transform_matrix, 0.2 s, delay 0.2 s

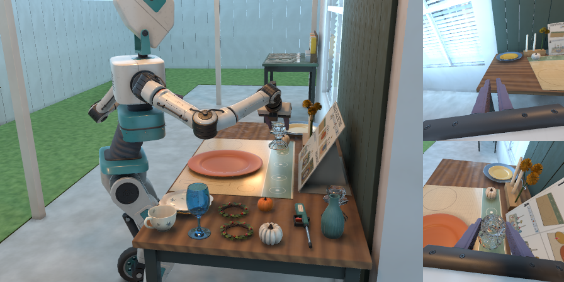R 597 -255 179, 41 59 -70, 82 -58 0, 61. L 326 482 180, 94 -22 -27, -23 -97 0, 16. Base. Camera -148 -1844 679, 26 92 -31, 96 -28 -3
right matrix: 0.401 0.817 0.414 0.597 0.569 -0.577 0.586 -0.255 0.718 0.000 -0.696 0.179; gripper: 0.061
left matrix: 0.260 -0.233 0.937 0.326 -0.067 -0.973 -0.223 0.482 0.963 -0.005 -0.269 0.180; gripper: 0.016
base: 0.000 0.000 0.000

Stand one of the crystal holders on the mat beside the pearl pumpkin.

right matrix: 0.313 0.891 0.329 0.644 0.618 -0.454 0.641 -0.174 0.721 0.002 -0.693 0.146; gripper: 0.051
left matrix: 0.260 -0.233 0.937 0.326 -0.067 -0.972 -0.223 0.482 0.963 -0.004 -0.268 0.180
